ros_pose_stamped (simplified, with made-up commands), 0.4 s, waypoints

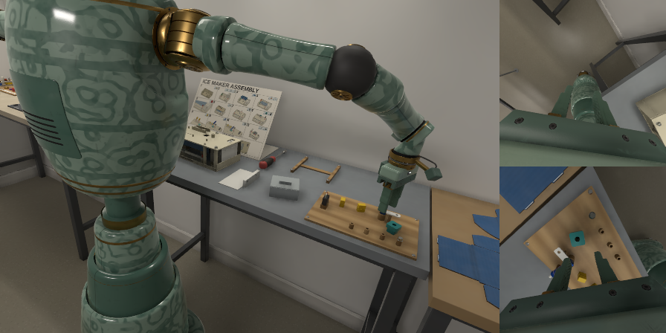R 317 -679 940, -1 0 -100, -93 38 1, 44. L 254 387 1023, 0 0 -100, 61 -79 0, 38. Base. Camera -461 -666 1332, 80 43 -42, 50 -86 7
right_pose: {position: {x: 0.3169, y: -0.6790, z: 0.9405}, orientation: {x: 0.558, y: -0.830, z: -0.003, w: 0.003}}
right_gripper: {position: 0.0438}
left_pose: {position: {x: 0.2542, y: 0.3871, z: 1.0233}, orientation: {x: 0.947, y: 0.321, z: 0.000, w: 0.001}}
left_gripper: {position: 0.0381}
base: {forward: 0.0000, left: 0.0000, turn_left: 0.000}

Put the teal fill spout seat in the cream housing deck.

right_pose: {position: {x: 0.3109, y: -0.7088, z: 0.9166}, orientation: {x: 0.538, y: -0.843, z: 0.001, w: 0.007}}
left_pose: {position: {x: 0.2541, y: 0.3873, z: 1.0233}, orientation: {x: 0.947, y: 0.321, z: 0.000, w: 0.001}}
base: {forward: -0.0001, left: 0.0002, turn_left: -0.001}
